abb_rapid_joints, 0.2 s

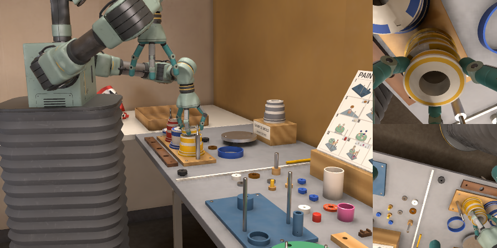R joints 117 41 -78 122 -102 129 130, 342 -171 370, 0 0 -100, 0 100 0, 142, tips 0 -82 147, 71 41 147, -71 41 147. L joints 77 33 -79 112 -145 121 51, 468 132 118, 8 2 -100, 96 26 9, 67, tips 0 41 146, 36 -20 146, -35 -20 146. Torso joints 384. Base. Camera 400 -1418 473, 3 98 -21, 100 -4 -2
T_ROB_R: MoveAbsJ [117.2,41.5,-77.8,122.2,-102.5,129.4,130.4], vmax, fine, tool0;
T_ROB_R: g_MoveTo 142.1;
T_ROB_R: Set_thumb [0.0,-81.8,146.7];
T_ROB_R: Set_index [70.7,40.8,146.7];
T_ROB_R: Set_middle [-70.7,40.8,146.7];
T_ROB_L: MoveAbsJ [77.4,32.8,-79.0,112.2,-145.1,121.1,50.7], vmax, fine, tool0;
T_ROB_L: g_MoveTo 66.5;
T_ROB_L: Set_thumb [0.0,41.0,146.4];
T_ROB_L: Set_index [36.4,-20.5,146.3];
T_ROB_L: Set_middle [-35.4,-20.5,146.1];
Set_torso [384.1];
Set_base [0.0,0.0,0.0];

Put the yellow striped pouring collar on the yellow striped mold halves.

T_ROB_R: Set_index [70.7,40.8,146.8];
T_ROB_L: MoveAbsJ [76.8,32.8,-79.6,113.6,-146.8,120.8,52.2], vmax, fine, tool0;
T_ROB_L: g_MoveTo 51.8;
T_ROB_L: Set_thumb [0.0,28.4,143.4];
T_ROB_L: Set_index [19.4,-10.4,142.2];
T_ROB_L: Set_middle [-19.3,-10.9,141.6];
Set_base [0.0,0.2,0.0];
